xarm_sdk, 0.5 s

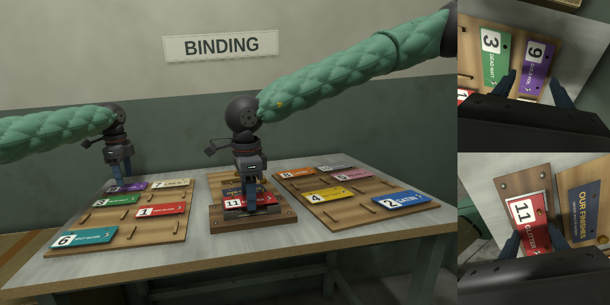R 636 -57 54, 0 0 -100, 97 -26 0, 55. L 960 246 54, 0 0 -100, 96 -30 0, 69. Camera 201 147 331, 89 -33 -30, -37 -93 -7
right.set_servo_cartesian([635.6, -57.2, 53.6, 180.0, 0.0, 75.2])
right.set_gripper_position(428)
left.set_servo_cartesian([959.6, 246.0, 54.1, -179.8, 0.1, 72.8])
left.set_gripper_position(536)

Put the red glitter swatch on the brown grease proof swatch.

right.set_servo_cartesian([636.1, -57.6, 45.5, 180.0, 0.1, 74.7])
right.set_gripper_position(544)
left.set_servo_cartesian([959.5, 246.2, 53.8, -179.8, 0.1, 72.8])
